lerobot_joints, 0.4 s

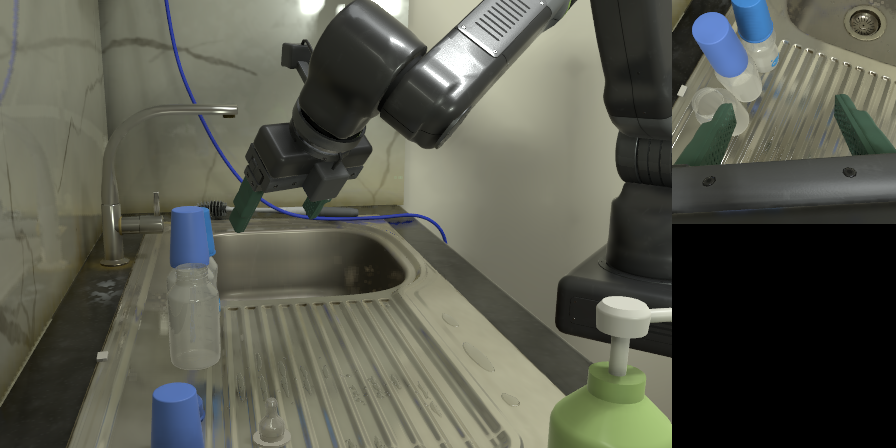R joints -81 50 70 -44 75 116, 343 542 1020, 64 -23 -74, -31 -95 2, 82. Torso joints 474. Camera -139 1116 1187, 56 -79 -23, -82 -58 0
{"j1.pos": -81.0, "j2.pos": 49.7, "j3.pos": 70.4, "j4.pos": -43.7, "j5.pos": 74.7, "j6.pos": 116.2, "grip.pos": 75, "t1.pos": 473.9}

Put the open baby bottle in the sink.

{"j1.pos": -84.1, "j2.pos": 62.9, "j3.pos": 51.1, "j4.pos": -47.1, "j5.pos": 84.4, "j6.pos": 117.1, "grip.pos": 75, "t1.pos": 474.0}
